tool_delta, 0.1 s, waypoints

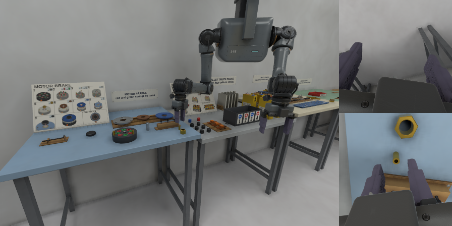R 63 333 900, 0 100 0, -72 0 -69, 36. L 474 294 660, 0 100 0, -100 0 10, 94. Base. Camera 1238, 0 31 95, 100 0 0

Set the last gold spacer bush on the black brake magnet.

R500500512 L500500500 B500500500
